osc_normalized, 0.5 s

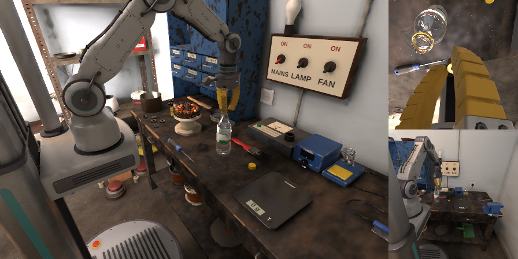R 518 -86 234, 0 0 -100, 10 -100 0, 16. Camera 16 -655 566, 46 74 -48, 84 -54 -4

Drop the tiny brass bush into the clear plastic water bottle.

[0.165, 0.242, 0.039, 0.000, -0.003, 0.140, 0.78]
